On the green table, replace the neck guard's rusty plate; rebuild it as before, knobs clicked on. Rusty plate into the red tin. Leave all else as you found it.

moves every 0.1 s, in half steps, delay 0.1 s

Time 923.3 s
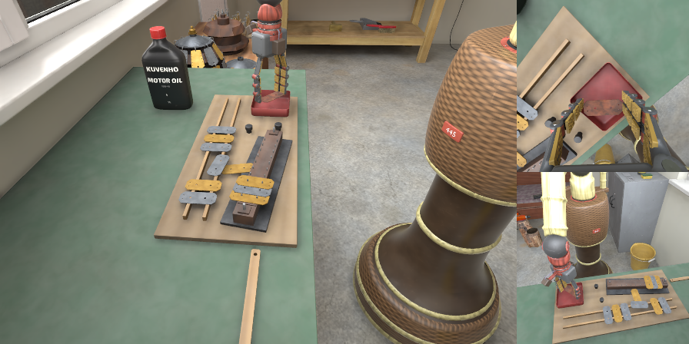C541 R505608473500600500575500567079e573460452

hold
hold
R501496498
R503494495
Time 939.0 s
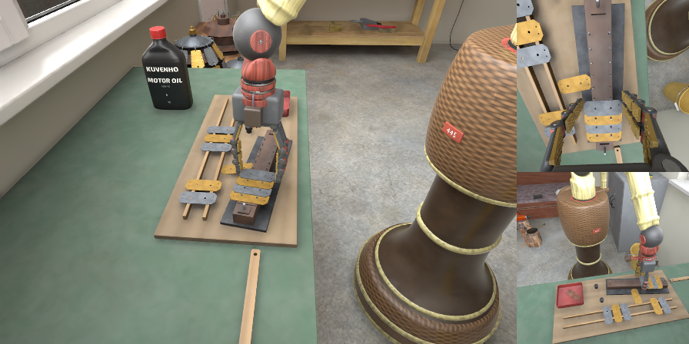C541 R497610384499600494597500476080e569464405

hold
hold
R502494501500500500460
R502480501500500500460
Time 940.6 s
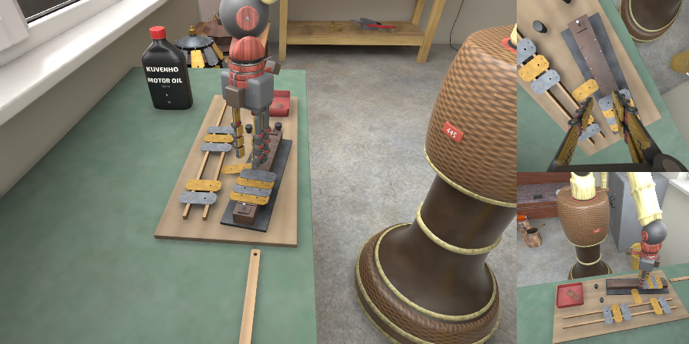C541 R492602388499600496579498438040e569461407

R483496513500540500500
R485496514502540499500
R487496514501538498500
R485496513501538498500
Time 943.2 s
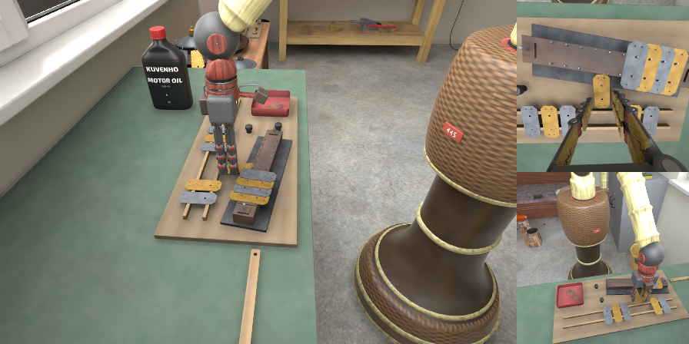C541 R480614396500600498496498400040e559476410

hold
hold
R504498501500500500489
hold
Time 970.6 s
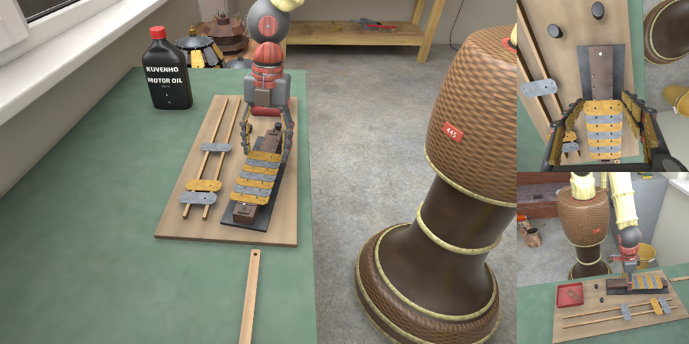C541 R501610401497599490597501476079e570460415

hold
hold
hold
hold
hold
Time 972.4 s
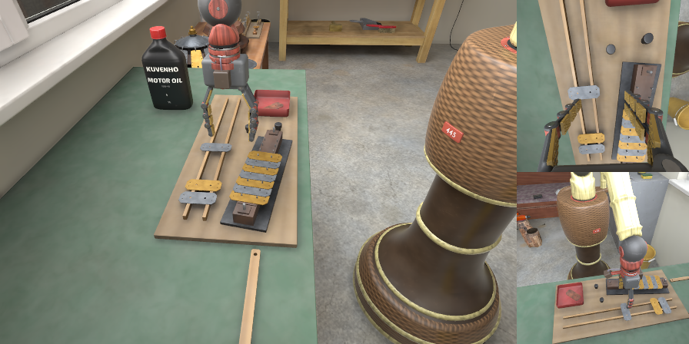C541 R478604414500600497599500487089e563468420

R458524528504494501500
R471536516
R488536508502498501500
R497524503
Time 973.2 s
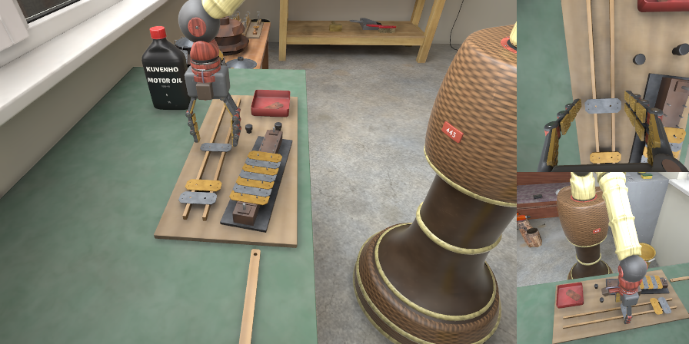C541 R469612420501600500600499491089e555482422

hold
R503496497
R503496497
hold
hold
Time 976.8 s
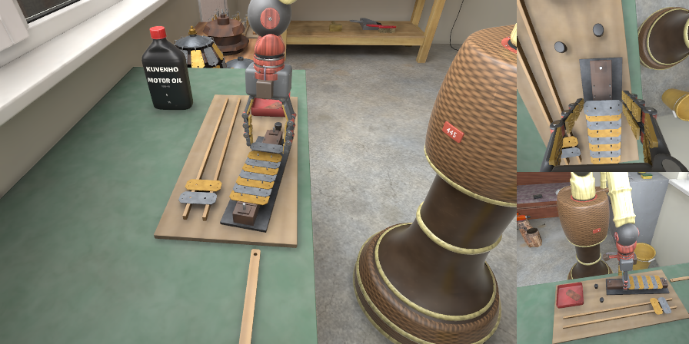C541 R503607407499600494597500476079e572458417

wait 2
R502498499
R502500499
R502504499
R502506501
R502508501
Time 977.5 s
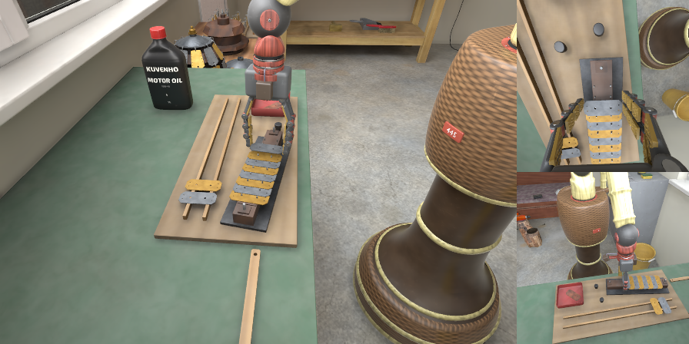C541 R503608406499600494597500476079e571458417

R502508501
hold
hold
hold
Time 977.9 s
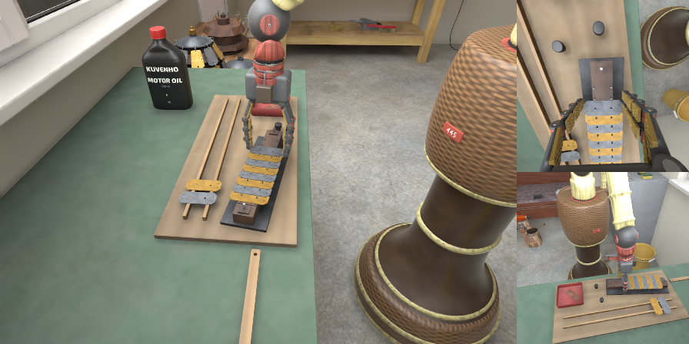C541 R503610407498600494597500476079e571460417

hold
R502498499500500500510
hold
hold
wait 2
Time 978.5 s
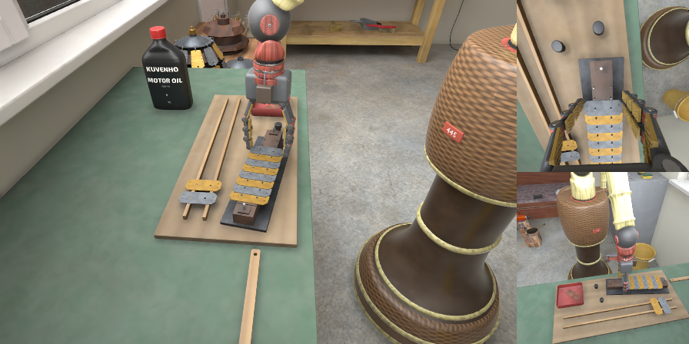C541 R503610406499600494597500476082e570460417

R502496501
R502492501
R500480500
R492466494
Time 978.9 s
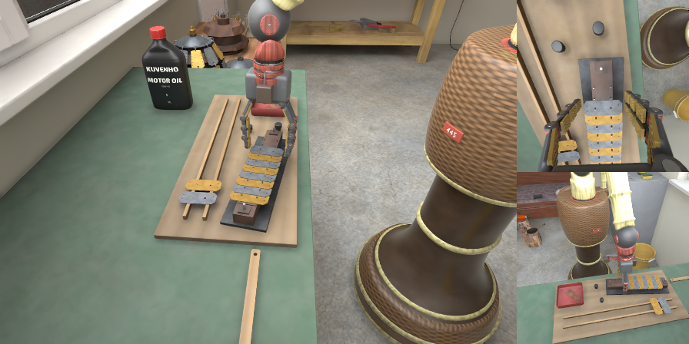C541 R503610407499600494597500476089e571460417

R472464483502496499500
R450470468502494499500
R427484454504492499500
R414494445504490499500
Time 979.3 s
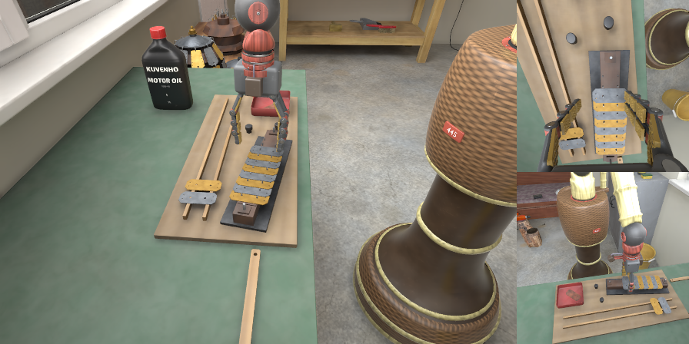C541 R496604402499600495598500479089e570459415

R407498443504490501500
R409498442504490501500
R417498448504490501500
R430504455502490501500
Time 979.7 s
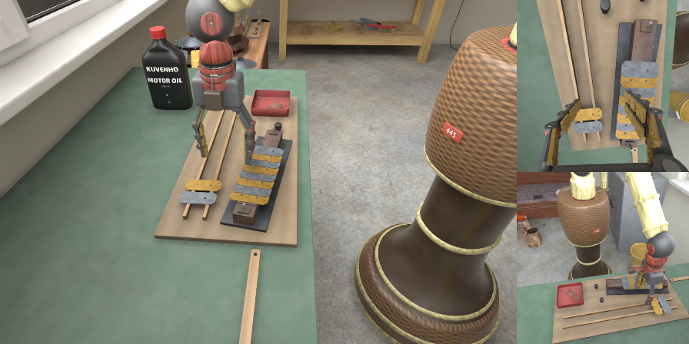C541 R477604390501600499599499486089e562471408

R446520469
R465536479501496502500
R483538490
R495528497
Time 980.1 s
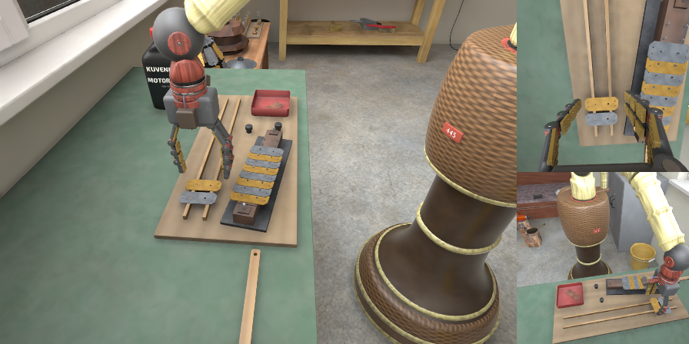C541 R467609383501600501599499490089e556485403

hold
hold
R502496501
hold
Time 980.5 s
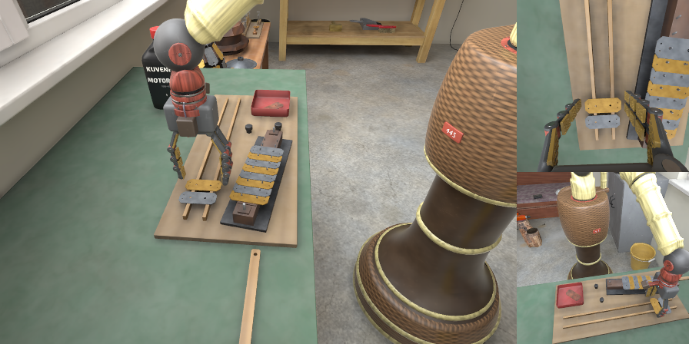C541 R466612383500600500599500490089e555488403

hold
hold
hold
R503494503
hold
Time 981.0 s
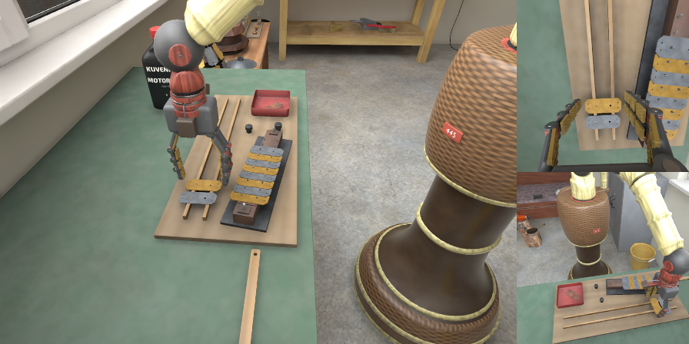C541 R466612383500600500599500490089e555488403

hold
hold
R502506501
R504514501500500500486
R504516501
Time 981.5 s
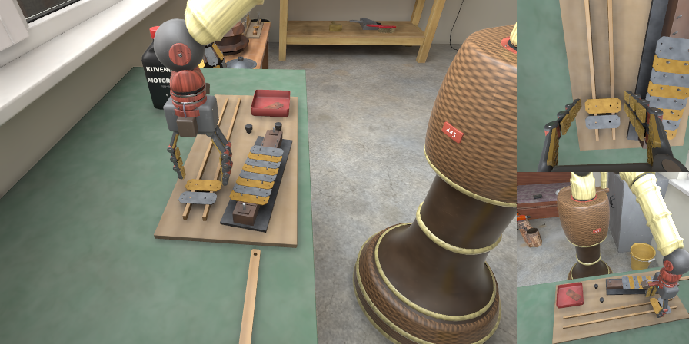C541 R466612383500600500599500490089e555489403

R502510499
hold
R502498501
hold
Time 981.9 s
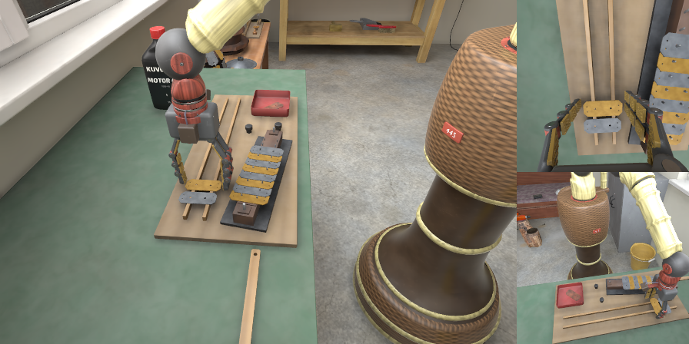C541 R466616383500600500599500490088e554491402

hold
hold
hold
hold
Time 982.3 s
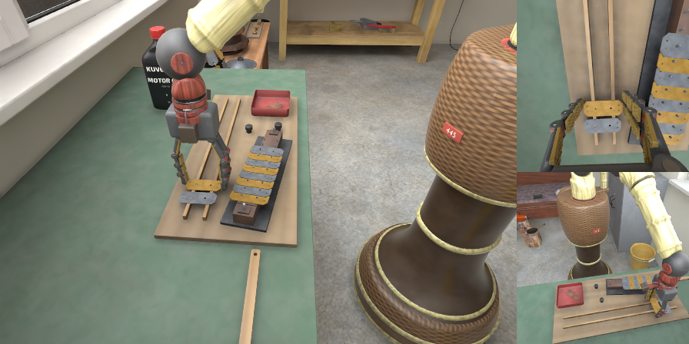C541 R466616383500600500599500490079e554491402

R505478503
R510458508
R527436522498502501500
R550434538498506501500
R573450555496508501500
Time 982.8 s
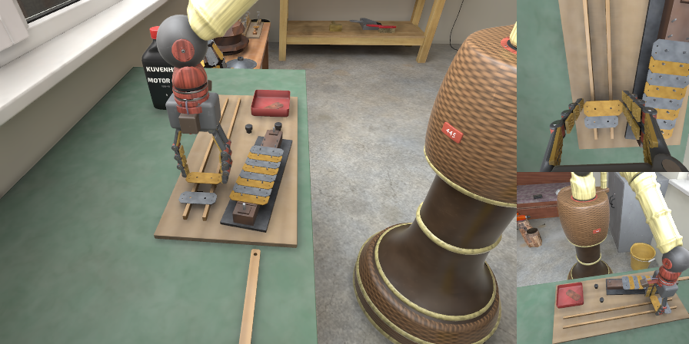C541 R468609385500600500599500489079e557483404

R588474565496508499500
R594494570495510497500
R591496568496510499500
R589498567498510499500
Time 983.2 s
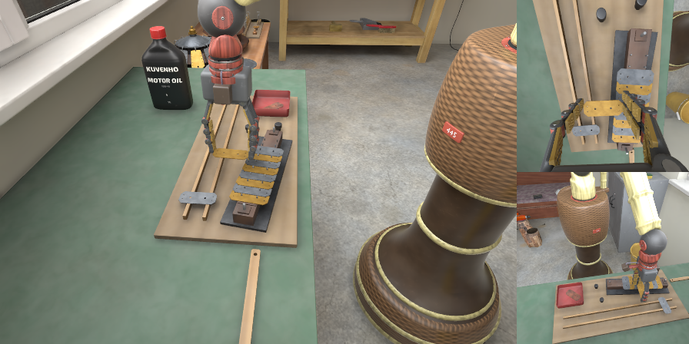C541 R484603397498600497599501483079e565466411

R585496561498508499500
R570496551498506499500
R552498538498506499500
R531506523
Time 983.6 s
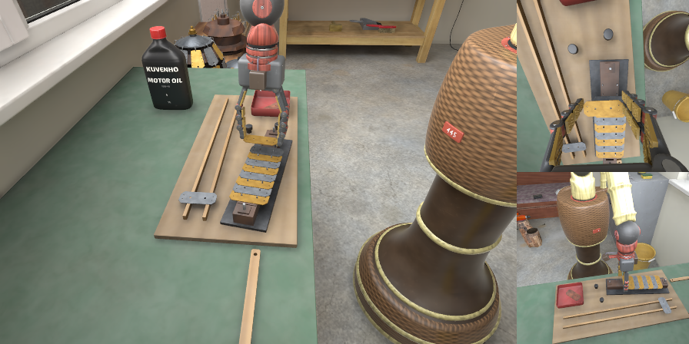C541 R501603409498600494597501478079e573456419

R515514510
R505518503
R502516499
R502508499
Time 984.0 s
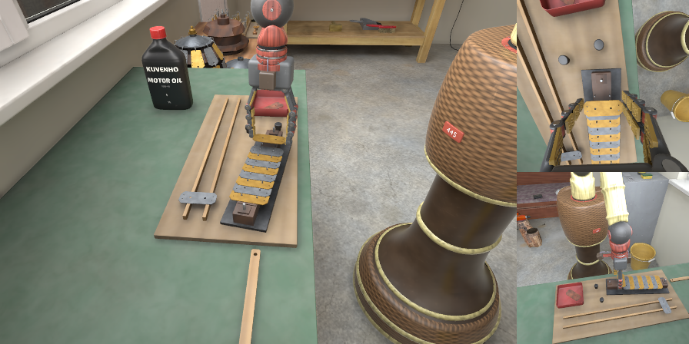C541 R504606412499600494597500476079e573456421

hold
hold
R504498501
R504500499
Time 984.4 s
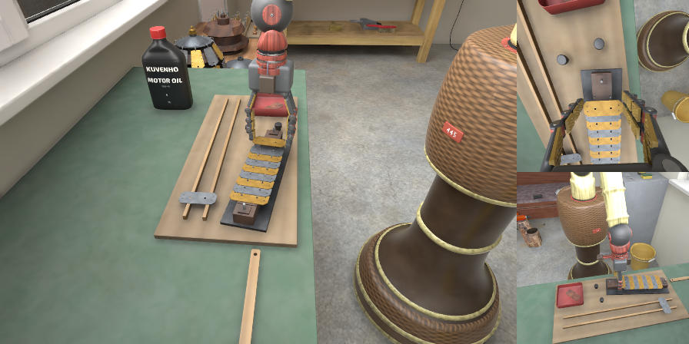C541 R504607412499600494597500476079e572457420

R502504499
R502506499
R502508501
R502508501
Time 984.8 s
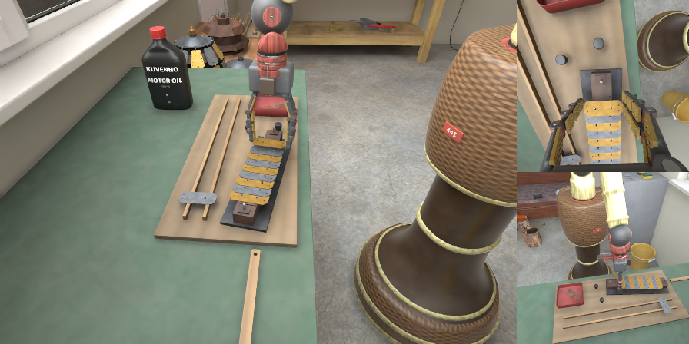C541 R504609412499600494597500476079e572458420

hold
hold
hold
R502496501500502500510
hold
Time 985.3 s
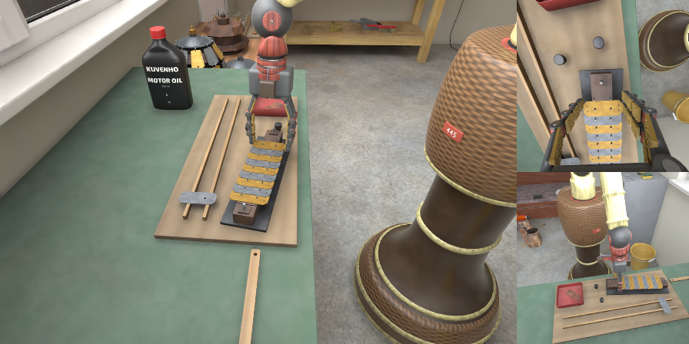C541 R504610412499600494597500476079e571459420

hold
hold
R502496499
hold
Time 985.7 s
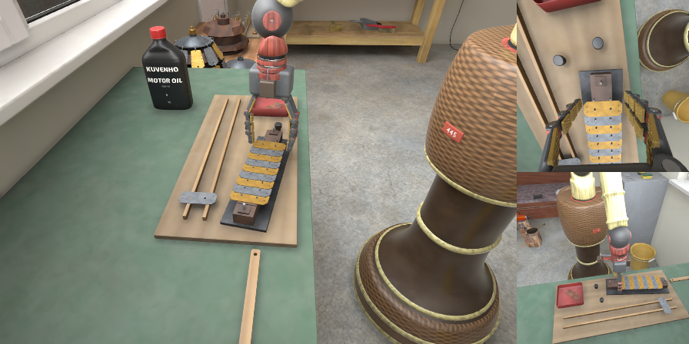C541 R505610413499600494597500475090e571459420

R499488498
R497472497
R486462485501498502500
R468466467502496499500
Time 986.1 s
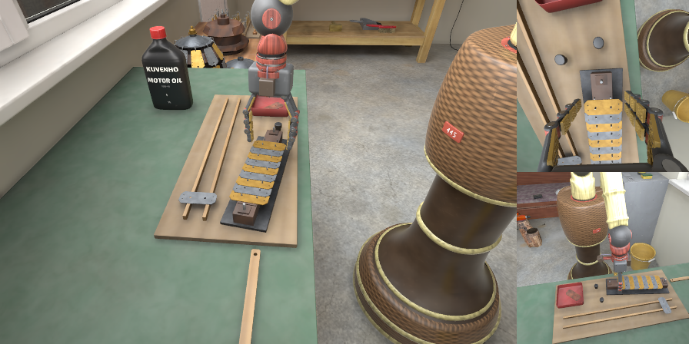C541 R504608412499600494597500475089e572458420

R448478446504492499500
R431490430504492499500
R420496422504492499500
R420498420502492499500
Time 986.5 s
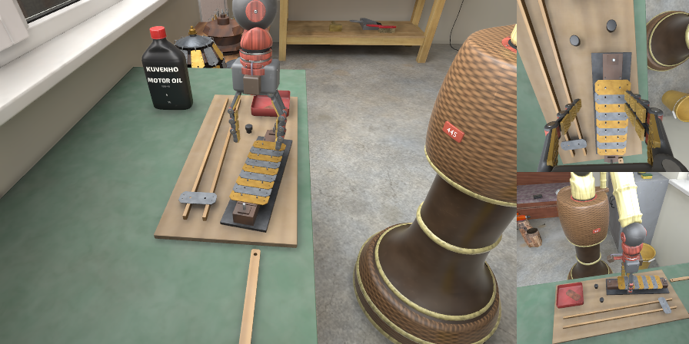C541 R494603403499600496598500479089e569460414

R420496422502490501500
R423496424502490501500
R426496427502492501500
R432502434502492501500
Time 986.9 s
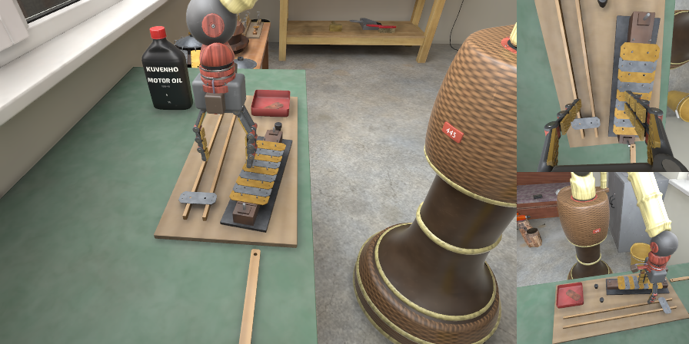C541 R478604386501600499599499486089e562472405

R444514447
R460530461501496502500
R478538479
R492534492499498502500
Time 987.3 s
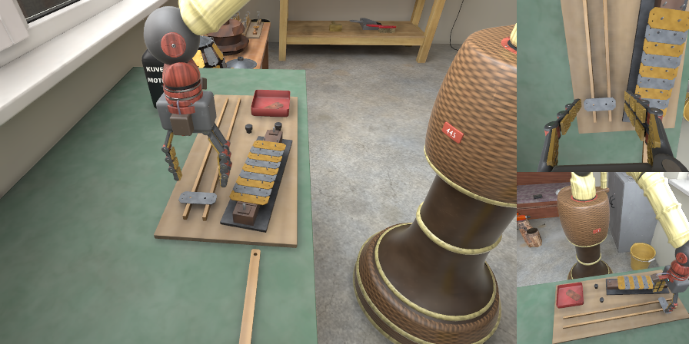C541 R466607374501600501599499490089e556488398

R500518500
R503506503
hold
hold
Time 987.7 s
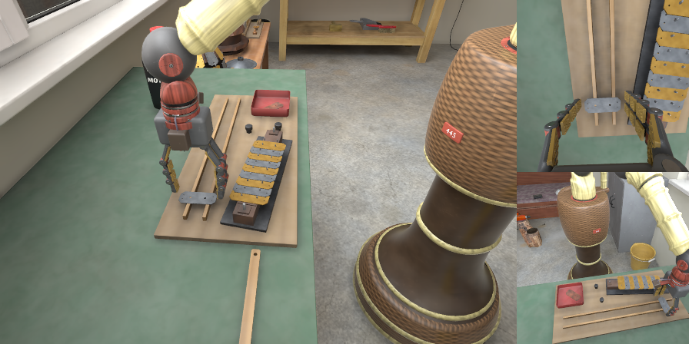C541 R465612373500600500600500491089e555493397

hold
R501506502
R501514504500500500486
R503516503
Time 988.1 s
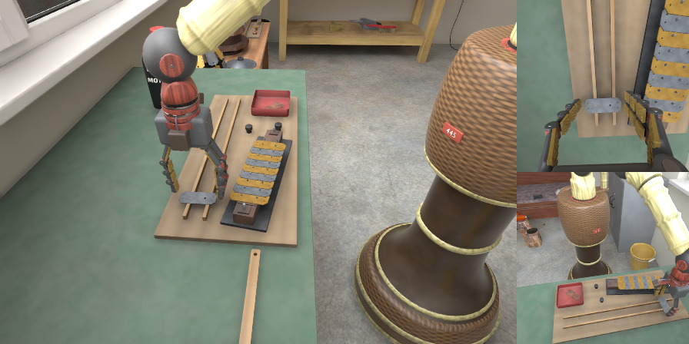C541 R464613373500600500600500491089e555493397

R503510503
hold
hold
hold
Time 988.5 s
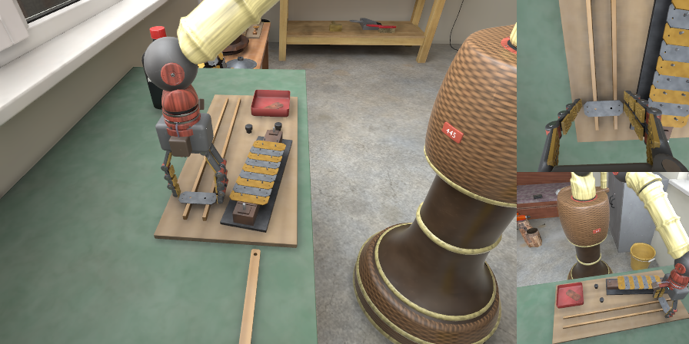C541 R464616373500600500600500491085e554496397

hold
hold
hold
R505478503
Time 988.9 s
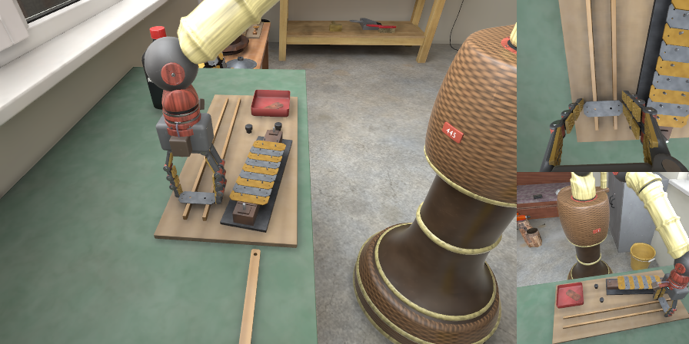C541 R464616373500600500600500491079e554495397

R508456508
R524434527498502501500
R544432548498504501500
R564450567496506501500
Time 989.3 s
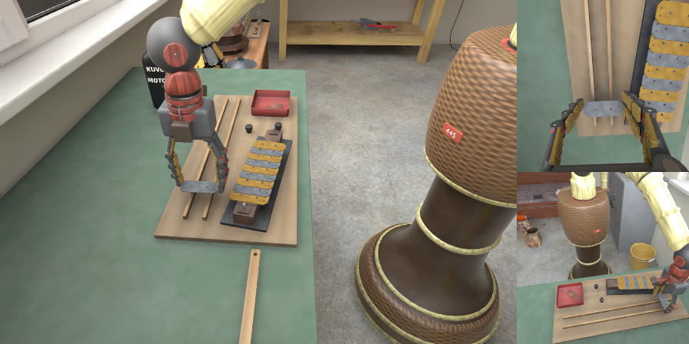C541 R467608376500600500599500490079e556488398

R576474581498508499500
R582494587498508499500
R580496586498508499500
R582498585498508499500
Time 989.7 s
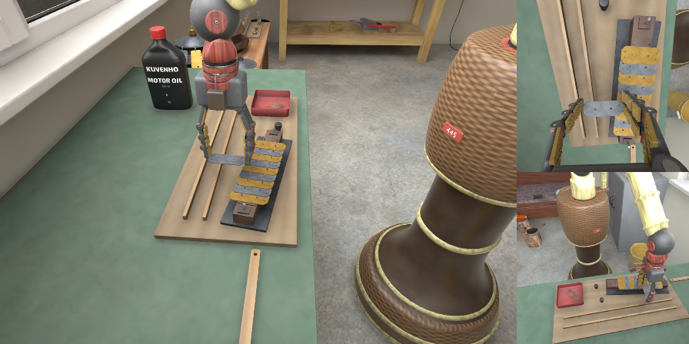C541 R482603392498600497599501485079e563469407

R582496585498508499500
R579496584498508499500
R573496577498508499500
R561498562498506499500
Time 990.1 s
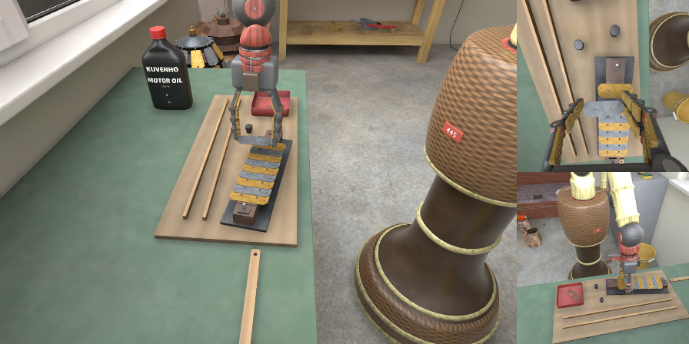C541 R497603409498600495598501479079e570458417

R546498545
R528506526500502500500
R514514513
R505518505
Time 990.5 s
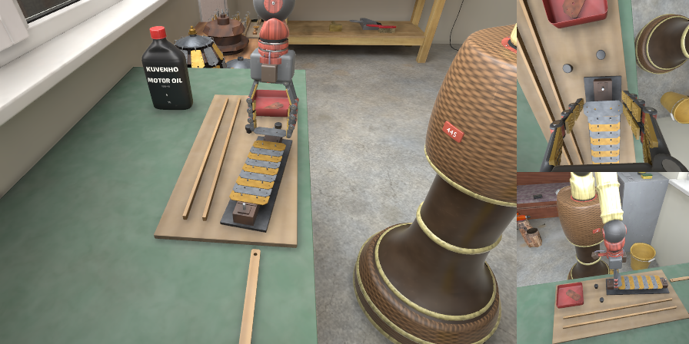C541 R505604418498600494597500476079e574454423

R502516501
R504508499
hold
hold
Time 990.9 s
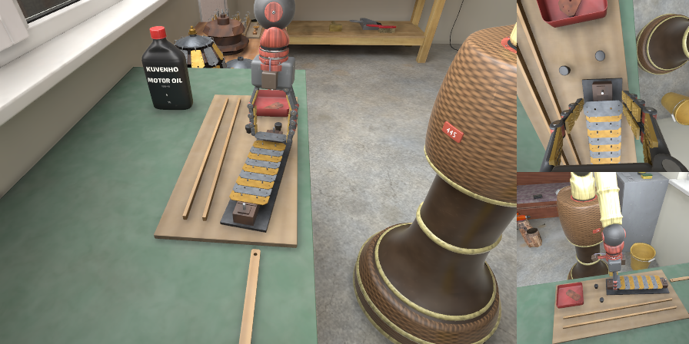C541 R506608418498600494597500476079e573456424

R502496499
hold
hold
hold
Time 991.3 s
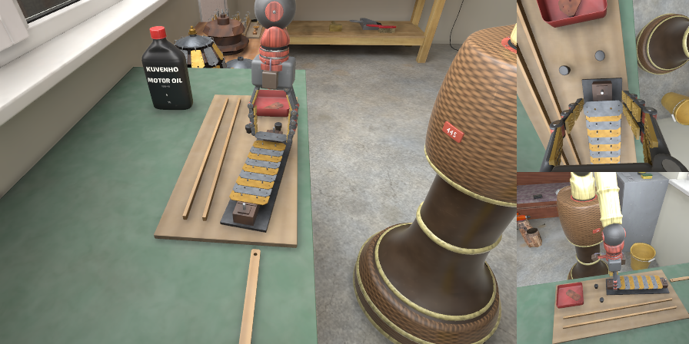C541 R506607418498600494597500476079e573456423

R502498499
hold
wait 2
R502498499500502500500
R502500499
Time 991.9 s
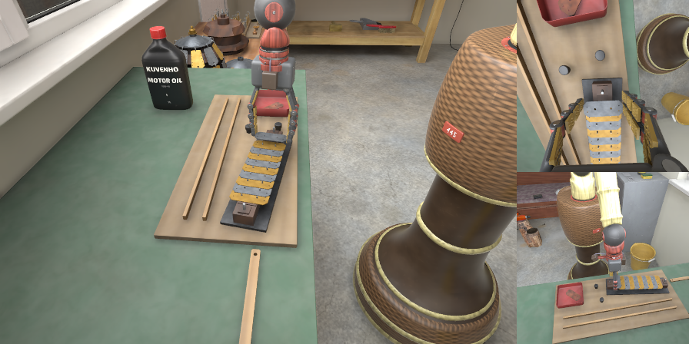C541 R506608418498600494597500476079e573457423

R504504499500502500500
R502506499
R502508499
R502508499
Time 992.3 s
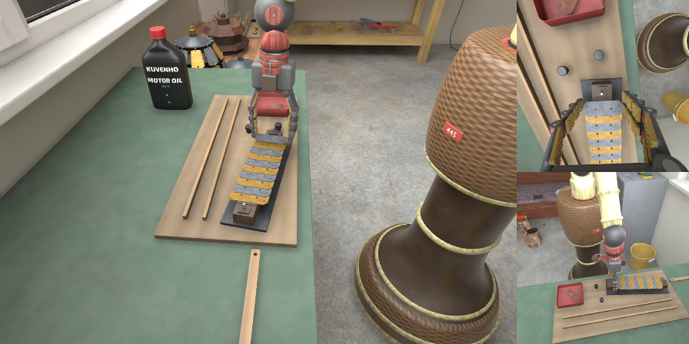C541 R506609418498600494597500475079e572457423

hold
hold
R502498499
hold
hold
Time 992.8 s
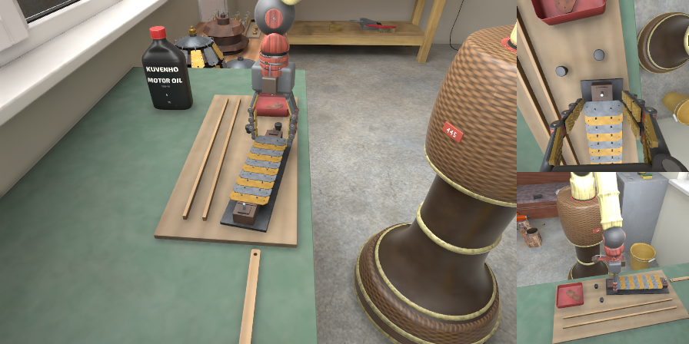C541 R506610418498600494597500475079e572458423

R502498499500500500510
hold
hold
hold
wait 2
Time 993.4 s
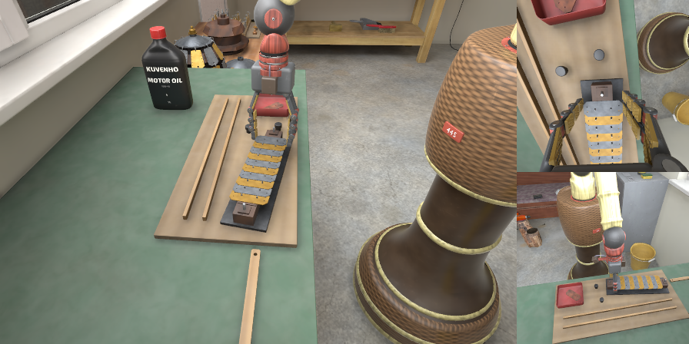C541 R506610418499600494597500475083e572459423

hold
hold
R502486501500500500460
R502468499500500500460
R501452498500500500460
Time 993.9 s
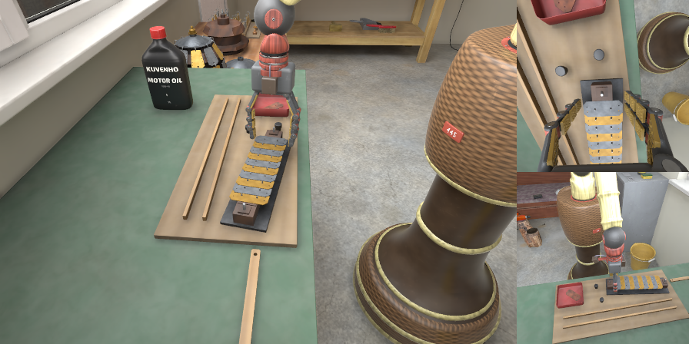C541 R506610418499600494597500475089e572458423

R503446495
R501454481500500500460
R494474456500498500460
R490492428502496499460
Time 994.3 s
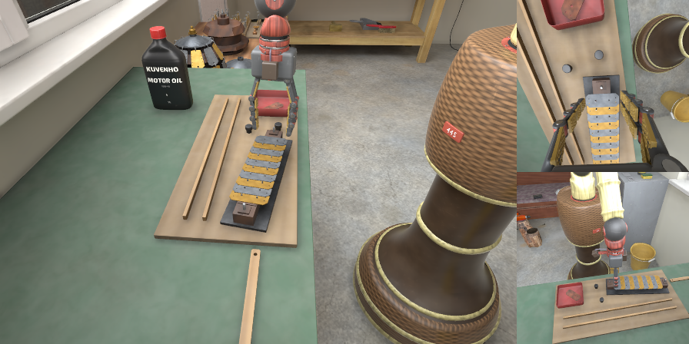C541 R506601416498600494597500475069e576452423

R487498402502496499468
R486496390502496499500
R487496385502494499500
R489498387502494499500
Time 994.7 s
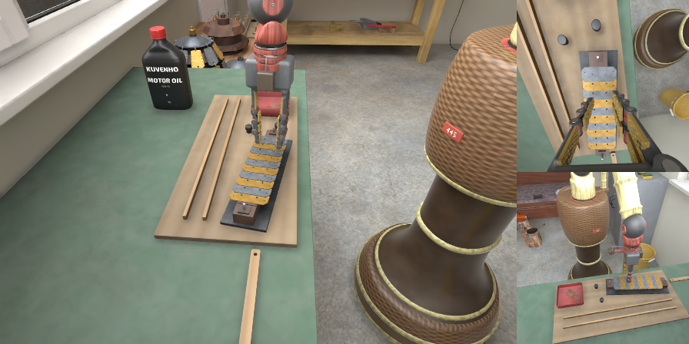C541 R503600398499600496597500478033e575454412

R488496387501494502500
R488496389500496500500
R488496389500496500500
R484496388500494500500
